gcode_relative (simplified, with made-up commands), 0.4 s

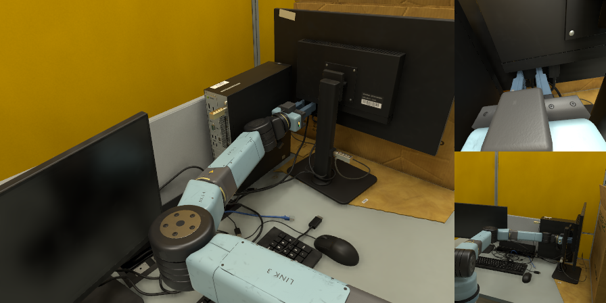R 825 -523 223, -4 -100 7, -100 4 0, 25. Camera 290 286 666, 65 -54 -53, -68 -72 -9

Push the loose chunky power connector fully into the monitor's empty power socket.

G91 G1 X-0.1 Y0.1 Z-18.7 A1.1 B0.0 C0.0 S0.2
